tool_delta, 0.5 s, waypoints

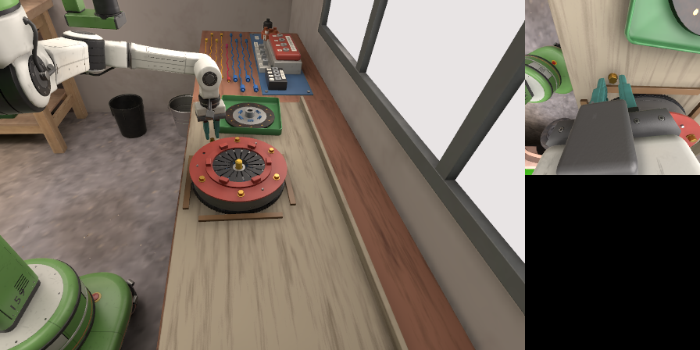R -145 621 877, 0 100 -1, 95 0 32, 24. Base. Camera 696, 4 68 73, 100 -6 0

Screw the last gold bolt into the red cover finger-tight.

R500500513500500500500 B500500500
